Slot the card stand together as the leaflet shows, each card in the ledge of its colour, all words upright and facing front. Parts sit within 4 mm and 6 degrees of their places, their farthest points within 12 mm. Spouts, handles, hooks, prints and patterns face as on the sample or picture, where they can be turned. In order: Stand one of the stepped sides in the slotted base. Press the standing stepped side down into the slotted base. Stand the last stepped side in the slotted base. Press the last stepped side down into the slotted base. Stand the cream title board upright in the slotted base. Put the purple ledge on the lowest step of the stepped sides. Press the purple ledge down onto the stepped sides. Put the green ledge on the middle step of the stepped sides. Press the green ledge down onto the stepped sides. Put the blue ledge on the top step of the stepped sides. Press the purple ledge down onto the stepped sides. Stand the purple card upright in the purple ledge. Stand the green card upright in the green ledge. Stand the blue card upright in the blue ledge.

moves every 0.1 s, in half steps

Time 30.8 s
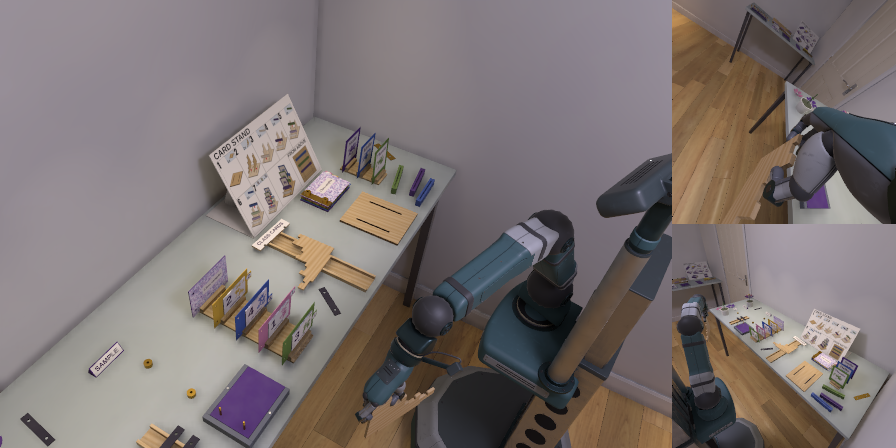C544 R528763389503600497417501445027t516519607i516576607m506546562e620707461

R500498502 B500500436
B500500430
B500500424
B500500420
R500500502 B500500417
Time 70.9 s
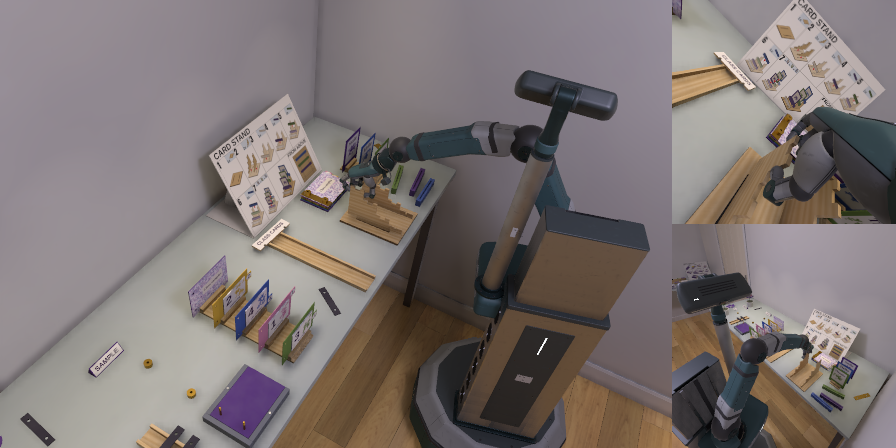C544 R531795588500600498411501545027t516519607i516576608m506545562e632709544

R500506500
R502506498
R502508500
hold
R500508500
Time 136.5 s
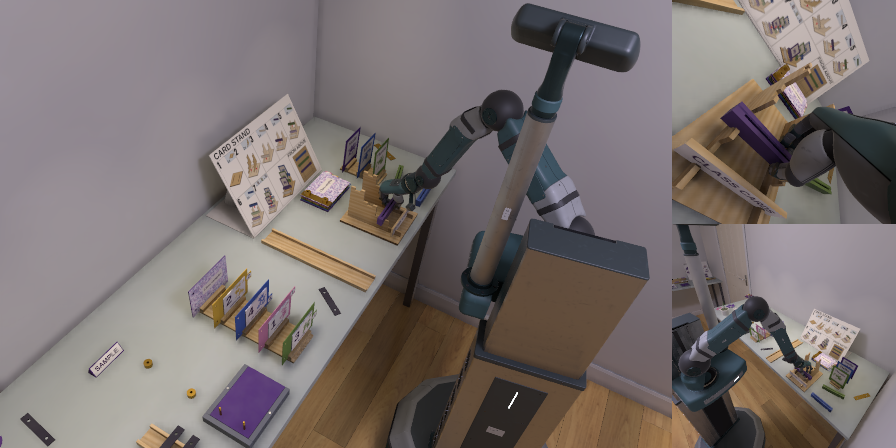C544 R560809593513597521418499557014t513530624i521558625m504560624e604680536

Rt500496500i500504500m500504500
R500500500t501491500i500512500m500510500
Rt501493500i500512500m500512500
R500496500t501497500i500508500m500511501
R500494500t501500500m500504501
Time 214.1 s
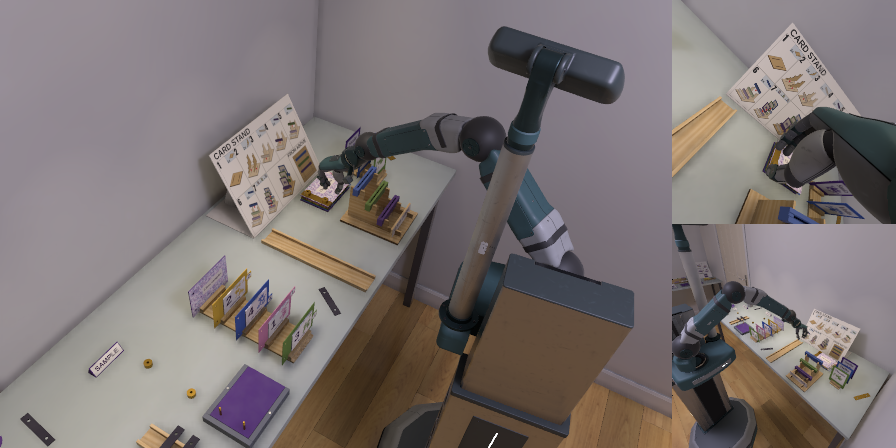C544 R506774571507599508419501559024t515527624i521565625m504567625e584675499

R438492495504488499500t500501500
R476496496
hold
R500500498
hold
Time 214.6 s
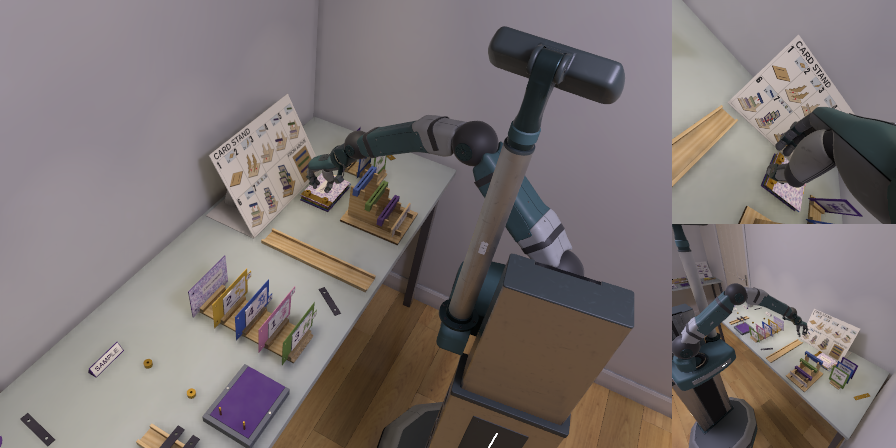C544 R501773570507599510417500556024t515527624i521566625m504567626e580678499

B505500500
B514500501
B525500500
B535500497
B544499495
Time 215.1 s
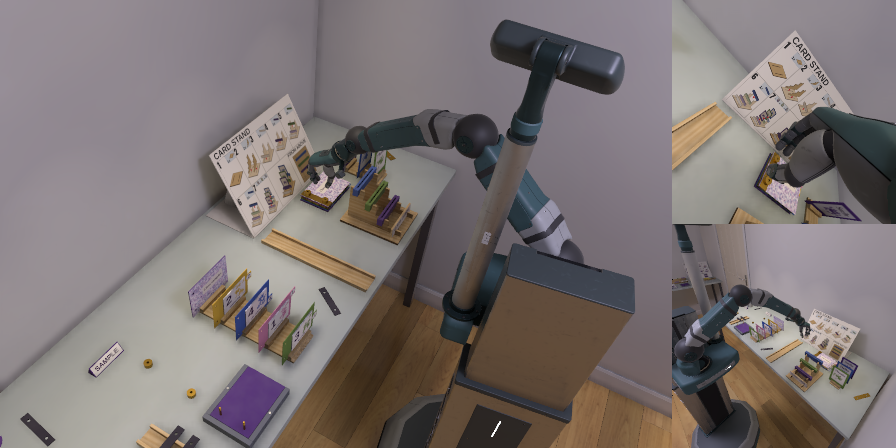C544 R502773578507599510416500554024t515528624i521566625m504567626e582678506

B552499496
B558499498
B564499501
B569499502
B572499503
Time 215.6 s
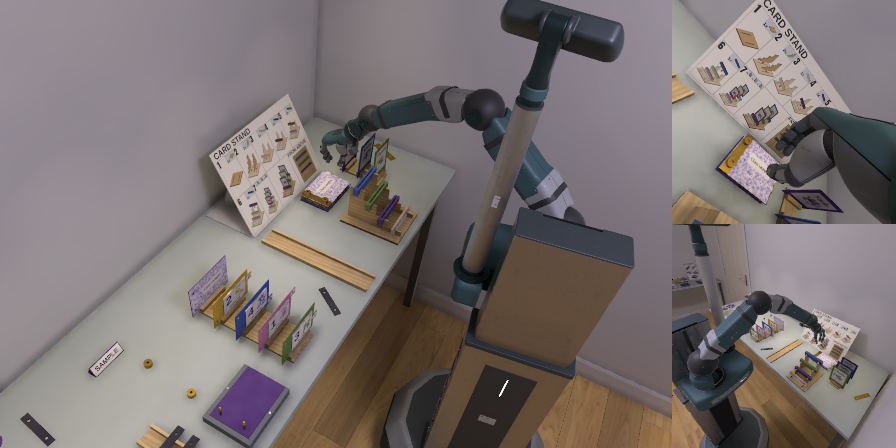C544 R512773606507599510415500553024t515528624i521566625m504567626e593678534

B573499505
R500500500500500500500 B572499506
B571499507
B567499507
B562499507
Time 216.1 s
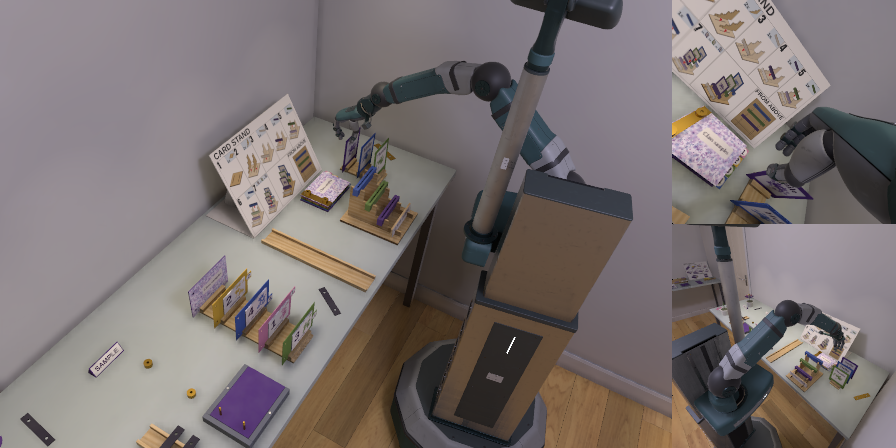C544 R523773638506599510414500552024t515528624i521566625m504567626e604678568

B556499507
B549499507
B540499507
R500498498 B530499506
B519499505
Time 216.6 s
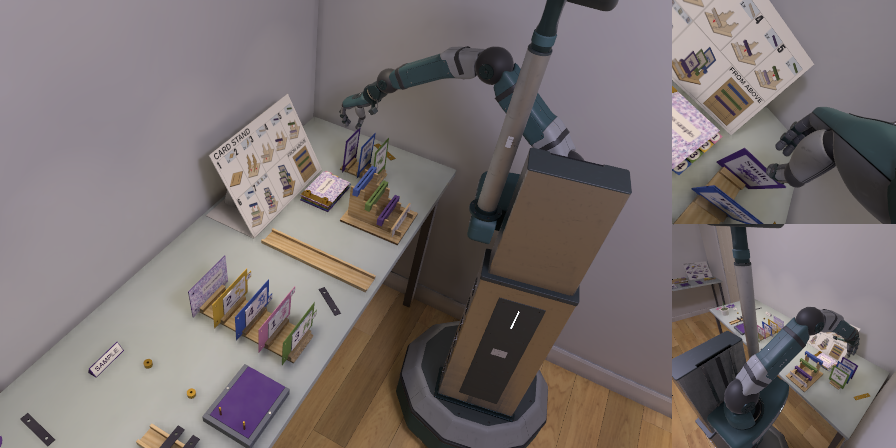C544 R528773656506599510414500550024t515528624i521566625m504567626e611678589

B509499503
hold
hold
hold
hold
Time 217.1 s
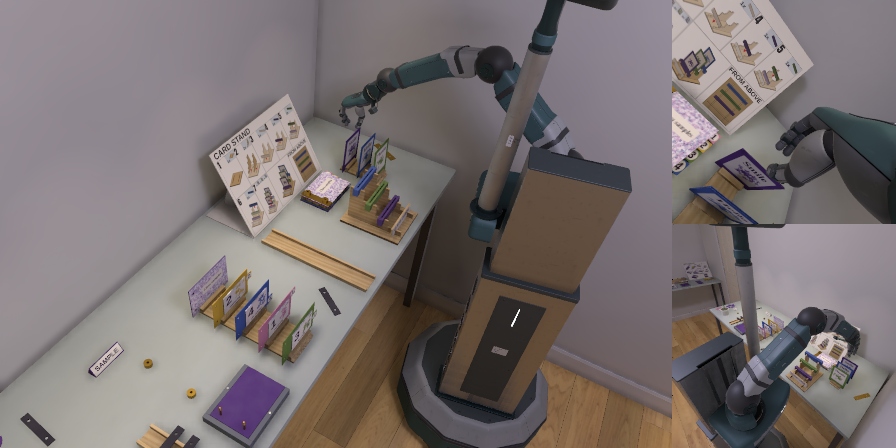C544 R527773656506599510413500550024t515528624i521566625m504567626e612678591

R509500508500502500500 B500500500
R516500515
R514500513500502500500
R507500507
hold
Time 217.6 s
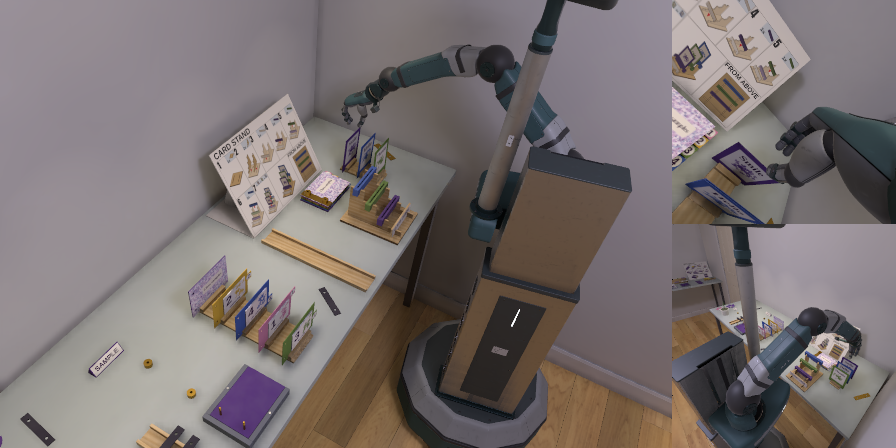C544 R530773658506599510414500551024t515528624i521566625m504567626e613678591

R502500500
hold
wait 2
R502526500t500503499i500498499m500499499
R504550501t500508498i500495499m500497499
R502560500500502500500t500503500i500498500m500499500
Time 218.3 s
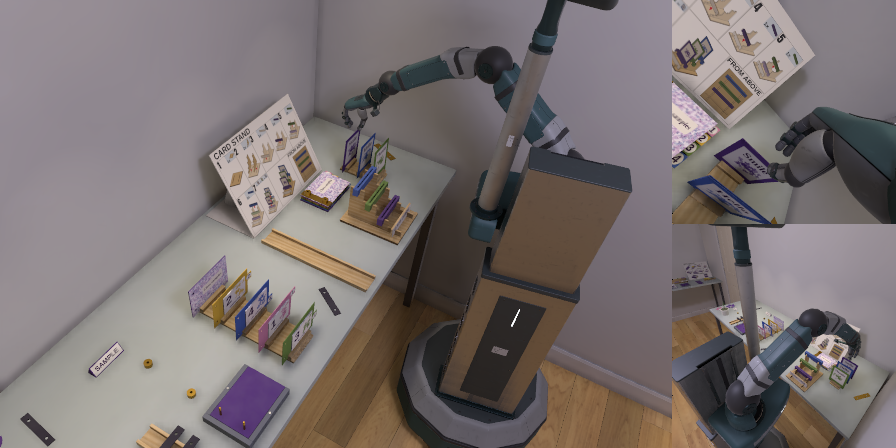C544 R530778658507599510414500551019t515530624i521564625m504566625e611680592

R500548500t500506499i500496499m500498500
R502538498t501510497i500493498m500496499
R502530498t500497501i500502501m500499500
R500518500
Rm500502501
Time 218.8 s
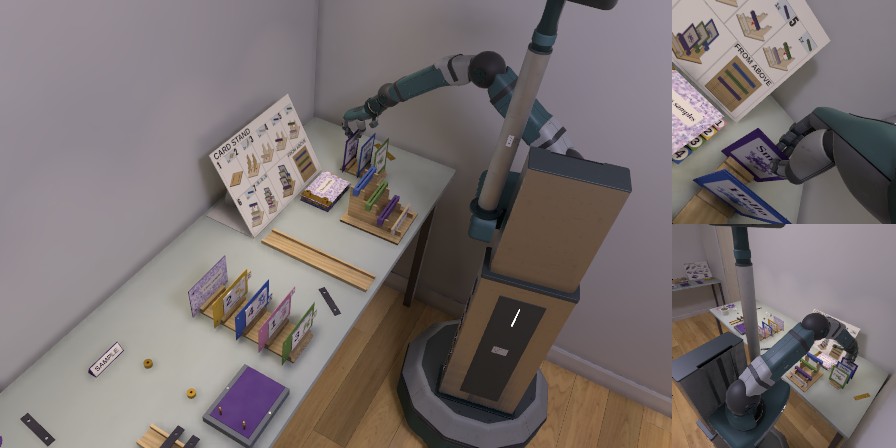C544 R530788658506599510414500551015t515533624i521562625m504563625e609685594

hold
Rt500498500
Rt500505500i500494500m500495500
hold
Ri500493500m500495500
Rt500505500i500493500m500495500
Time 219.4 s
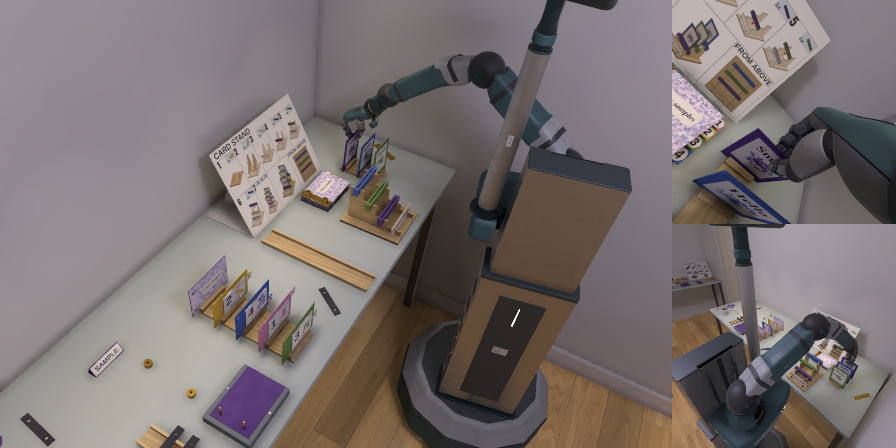C544 R530788658506599510414500551009t515535624i521558626m504559625e609685594

Rt500504500i500493500m500495500
Rt500504500i500494499m500495500
R500500500500500500500t500505500m500495500
Rt500501500i500496499m500499500
R502500498t500504498i500494498m500500499
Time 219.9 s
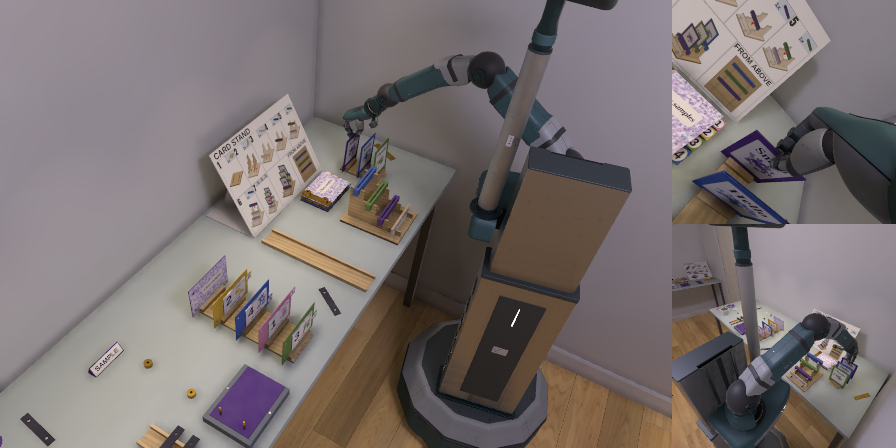C544 R530788658506599510414500551000t515539625i521553626m504553626e609685594

Rt501508496i500491497m500499498
Rt501511496i499490496m500497498
R500494500t501510497
R500476498m500498499
R500456500
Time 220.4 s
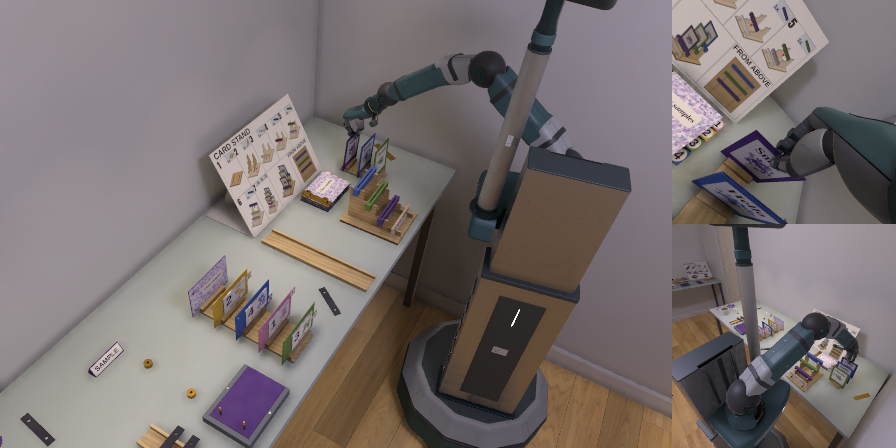C544 R530786658506599510414500551000t516539624i521552626m504553624e609684594

R502442498
R502446500
R500466500
hold
hold
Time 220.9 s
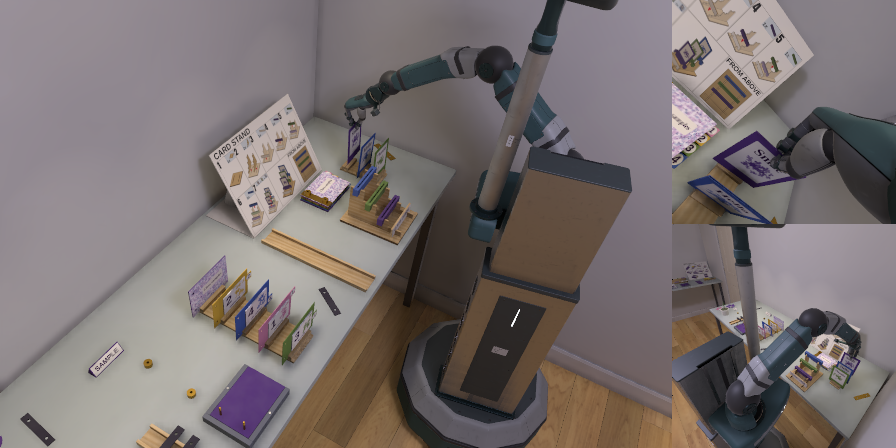C544 R530776658506599510414500551000t515539624i521551626m504553625e612679592

hold
R500456500
R500412500
R502386498
R507392495
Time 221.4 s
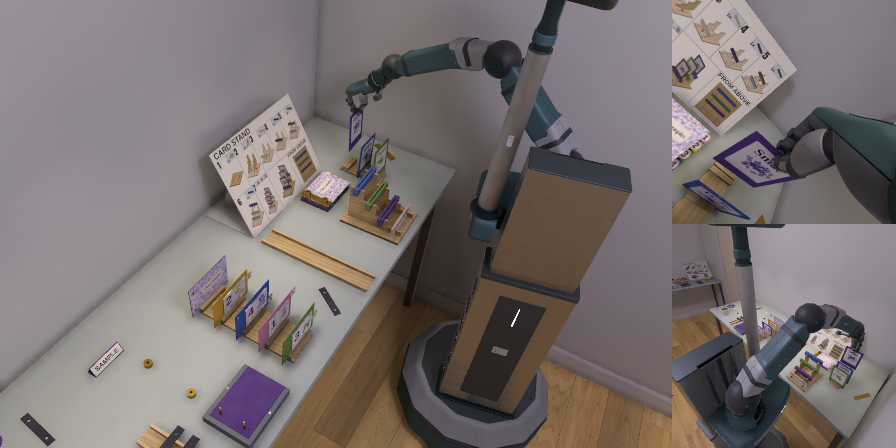C544 R530759658506599510414500551000t515539624i521551626m504553625e616674589

R523406484500502502500
R545424465
R568452447501502504500
R580480437501504504500
R585498434499504504500
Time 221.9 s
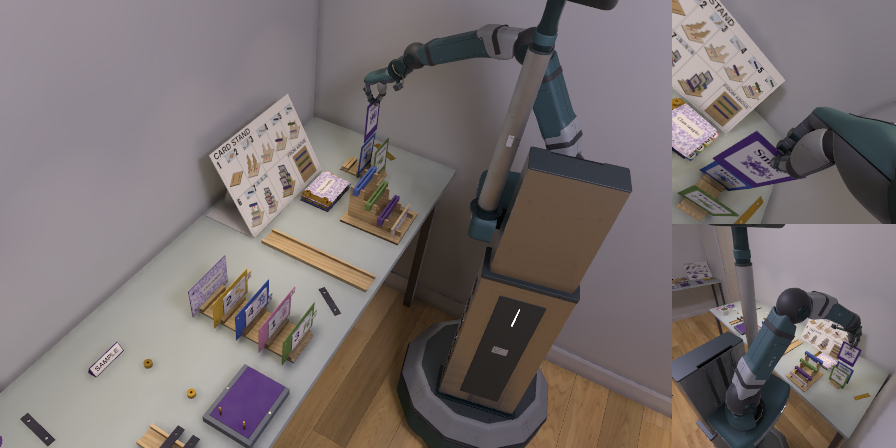C544 R545746647503599511416496554000t515539624i521551626m504553625e629659578

R587500432499504504500
R587500432499504504500
R587502432499504504500
R585506434497504504500
R580516437498504502500
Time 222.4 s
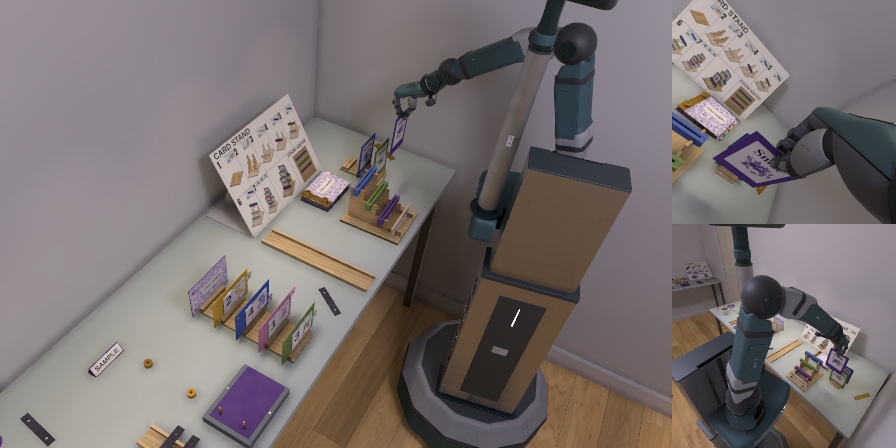C544 R566747630499599511418493557000t515539624i521551626m504553625e647648563

R557548455498504502500
R530576477
R509564495
R502526500
hold
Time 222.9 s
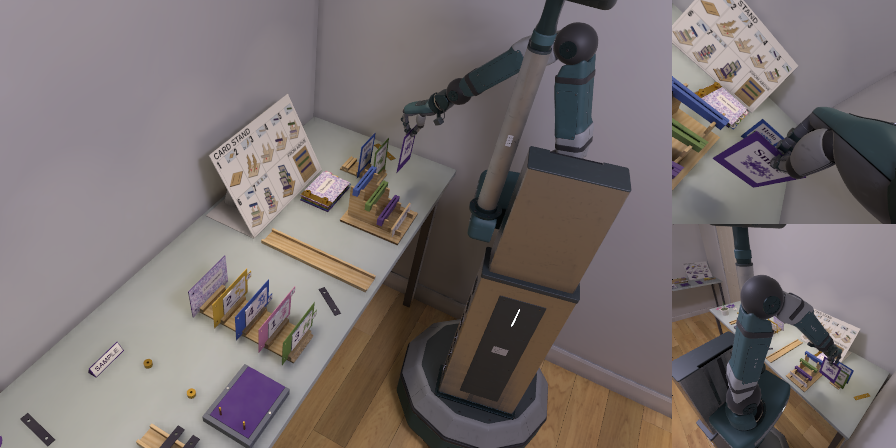C544 R572758625499599511419493558000t515539624i521551626m504553625e648648563

hold
B499500500
B491500500
B477500500
B460500499
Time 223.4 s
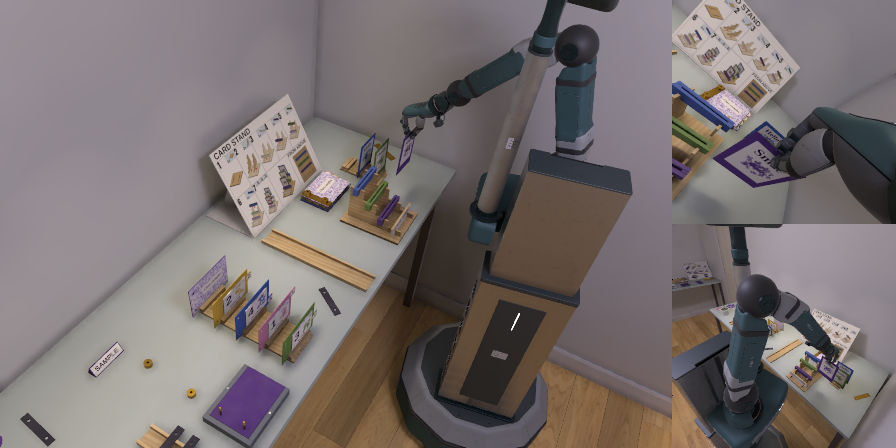C544 R571758622499599510419493558000t515539624i521551626m504553625e646648559

R497498493502500500500 B449500499
B443500499
R502500500 B445500499
B452500498
B466500499
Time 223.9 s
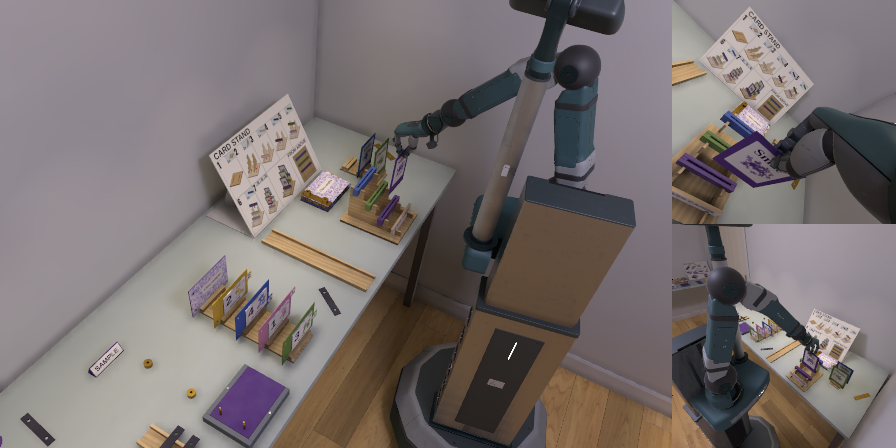C544 R563758596499599511419492558000t515539624i521551626m504553625e638648534

B483500499
hold
hold
hold
hold
